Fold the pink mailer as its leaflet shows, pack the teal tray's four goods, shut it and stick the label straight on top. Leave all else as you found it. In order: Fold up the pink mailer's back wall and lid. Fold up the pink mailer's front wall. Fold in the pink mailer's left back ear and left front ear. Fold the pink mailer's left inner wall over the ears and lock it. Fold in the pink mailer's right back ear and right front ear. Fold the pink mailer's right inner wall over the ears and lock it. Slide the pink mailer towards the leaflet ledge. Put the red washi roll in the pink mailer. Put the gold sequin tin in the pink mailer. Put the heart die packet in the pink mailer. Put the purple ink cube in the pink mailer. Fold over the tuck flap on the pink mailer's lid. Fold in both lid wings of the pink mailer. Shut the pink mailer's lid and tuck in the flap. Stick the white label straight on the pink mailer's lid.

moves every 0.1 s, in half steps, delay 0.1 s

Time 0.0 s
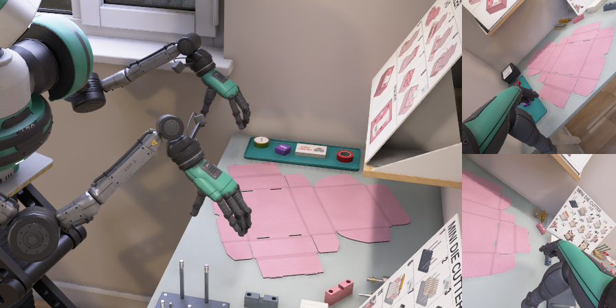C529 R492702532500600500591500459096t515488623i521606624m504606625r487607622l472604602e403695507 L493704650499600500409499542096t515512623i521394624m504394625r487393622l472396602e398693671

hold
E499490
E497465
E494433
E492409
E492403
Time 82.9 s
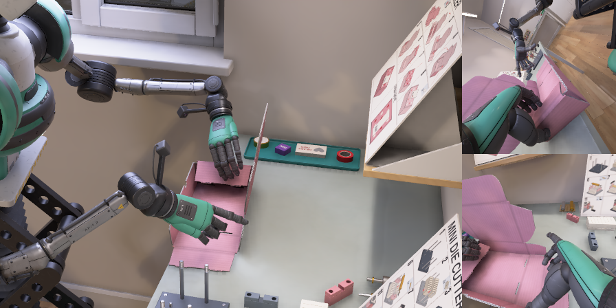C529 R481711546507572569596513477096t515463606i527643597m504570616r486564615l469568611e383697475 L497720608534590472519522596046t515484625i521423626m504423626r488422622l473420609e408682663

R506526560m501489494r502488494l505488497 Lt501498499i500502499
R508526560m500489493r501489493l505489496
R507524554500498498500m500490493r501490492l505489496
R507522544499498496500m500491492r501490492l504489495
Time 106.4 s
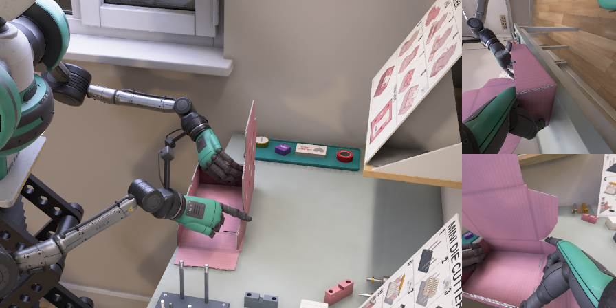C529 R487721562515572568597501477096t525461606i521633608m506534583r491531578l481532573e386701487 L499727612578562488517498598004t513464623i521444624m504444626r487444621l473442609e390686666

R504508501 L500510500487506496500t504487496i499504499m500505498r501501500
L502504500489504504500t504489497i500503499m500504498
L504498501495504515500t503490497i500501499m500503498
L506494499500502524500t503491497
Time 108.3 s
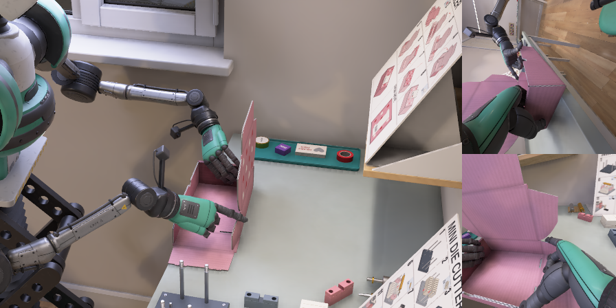C529 R484721562518572567596501473096t526461606i521633608m506534583r491531578l481532573e383702489 L499727612564574480524505597004t514464624i521445624m504445626r488444622l472444609e397683667

R484506501500508502500 L496500497500506500500
R487506502
hold
hold
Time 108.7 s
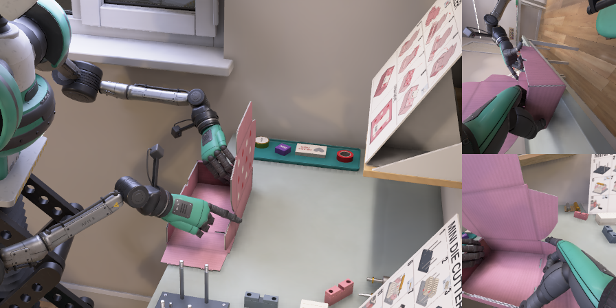C529 R482721562520572566595501469096t525461606i521633608m506534583r491531578l481532573e378702491 L498727611563574478527505596004t514464624i521445624m504445626r487444622l473443609e397683667

hold
R498506500 Lt501489497i500503499m500503499r500502499
Lt500499500i500500501m500501500r500501500
Lt500501500i500499500m500499500r500499500l500499500
Lt500501500i500498500m500498500r500498500l500498500
Lt500501499i500498499m500497499r500497500l500497500
Lt500502500i500497500m500497500r500497500l500496500
Lt501508500i500491501m500489500r500491500l499489500
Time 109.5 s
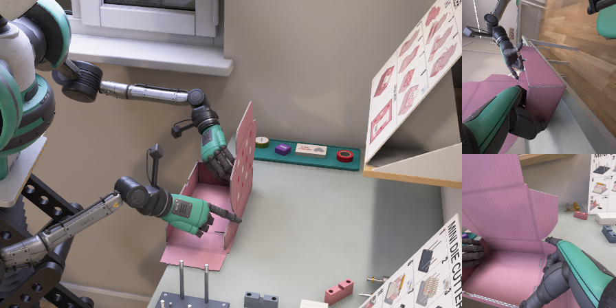C529 R482721562520572566595501469096t526461606i521633608m506534583r491531578l481532573e378702491 L498727611563574478527505596010t513467624i521442624m504442626r487442622l473441609e397683667

Lt501513500i500485501m500487499r501489500l499487501
Lt501516500i500481500m500484499r501486500l500487501
Lt501517500i500481500m500483500r500484500l500482500
Lt501514500i500485500m500485500r500487500l501485500
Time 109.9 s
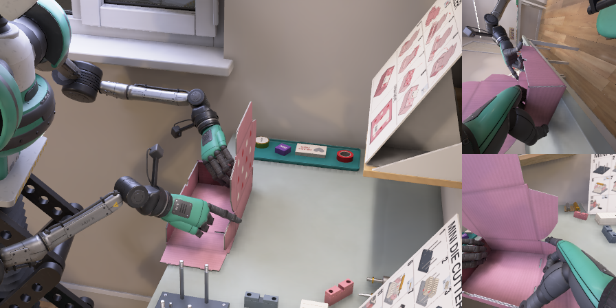C529 R482721562520572566595501469096t526461606i521633608m506534583r491531578l481532573e378702491 L498727611563574478527505596037t514479624i521427625m504428625r488430622l472427610e397683667

Li500493500r500488500
Ll500497499
Ll500498499
hold
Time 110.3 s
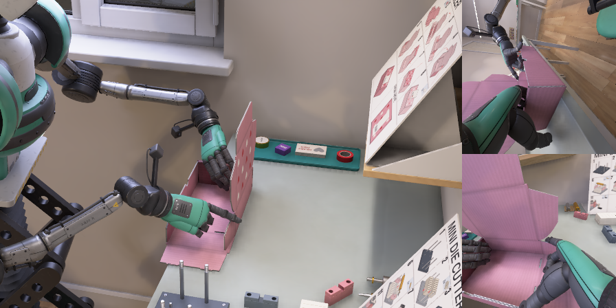C529 R482721562520572566595501469096t526461606i521633608m506534583r491531578l481532573e378702491 L498727611563574478527505596065t515493624i522413625m504413625r488414622l473412610e397683667

hold
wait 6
L496486499
L489460502
L483434503503498515500
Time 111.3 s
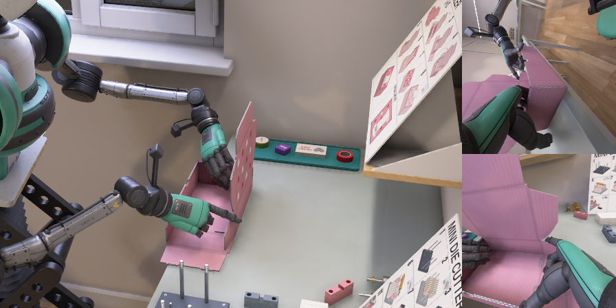C529 R482721562520572566595501469096t526461606i521633608m506534583r491531578l481532573e378702491 L498725611563574478527505596065t515494624i522413625m504413625r488413622l474414610e397683667

L479418504509494540500
L482426489514492557500
L486450463516492558500
L491476435517494552500
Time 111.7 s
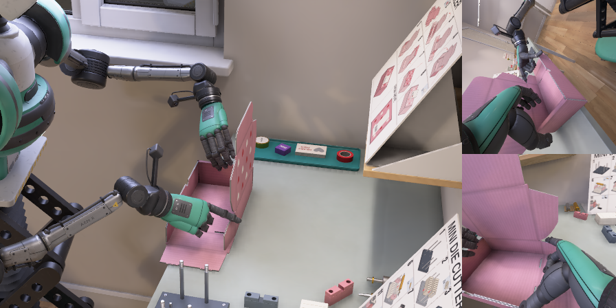C529 R482721562520572566595501469096t526461606i521633608m506534583r491531578l481532573e378702491 L493711609538592488521504598065t515494624i522413625m504413625r488413622l474414610e407675670

L494492418516496546500
L496498428513498533500
L499500459507498517500
hold
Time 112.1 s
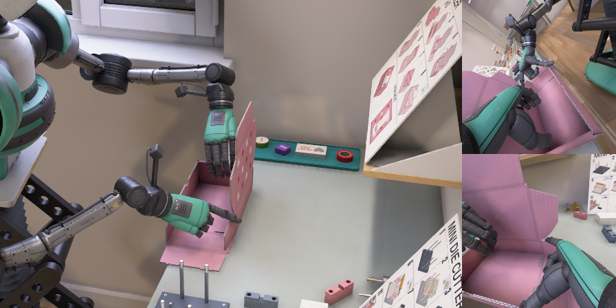C529 R482721562520572566595501469096t526461606i521633608m506534583r491531578l481532573e378702491 L491710597516599497519500598065t515494624i522413625m504413625r488413622l474414610e419676662

hold
hold
L500536500
L502570500498502500500
